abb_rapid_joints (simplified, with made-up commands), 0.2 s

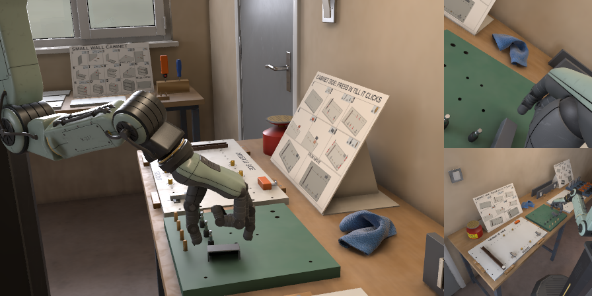R joints 4 1 105 25 -76 -40, 553 66 50, 2 2 -100, 80 60 2, 49, tips 19 9 149, 19 102 150, 8 52 90, -13 48 80. Torso joints 733. Base. Camera 1021 -616 457, -54 79 -28, 83 55 -4
MoveAbsJ [3.9,0.9,105.0,24.6,-76.2,-40.0], v10, fine, tool0;
g_MoveTo 48.8;
Set_thumb [19.3,9.3,148.7];
Set_index [19.4,102.2,150.2];
Set_middle [8.3,52.1,89.7];
Set_ring [-13.4,48.1,79.7];
Set_torso [732.7];
Set_base [0.0,0.0,0.0];

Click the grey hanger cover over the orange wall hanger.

MoveAbsJ [4.0,0.4,102.0,25.0,-72.9,-41.6], v150, fine, tool0;
g_MoveTo 49.0;
Set_thumb [19.3,8.9,148.6];
Set_index [19.4,101.8,150.1];
Set_middle [8.4,52.1,89.0];
Set_ring [-13.4,48.1,79.8];
Set_base [0.0,-0.1,0.0];
